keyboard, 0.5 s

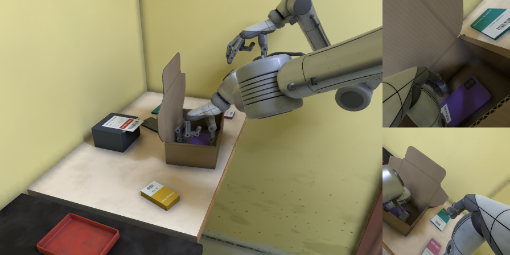R 187 308 987, -13 99 -3, -98 -13 15, 101, tips 9 -7 134, 26 109 136, 6 111 135, -11 44 72. L 12 519 814, -8 98 -19, 98 4 -21, 70, tips 11 -7 134, 26 -93 135, 6 -93 135, -11 -44 71. Base. Camera 544, -1 50 87, 100 1 0

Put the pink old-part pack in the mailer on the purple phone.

R> a44 f92 w44 i1 e8 l5 x10 thumb 0 2 0 index 0 -1 0 middle 0 -3 0 L> d5 r76 s6 i1 x1 thumb 0 -1 -1
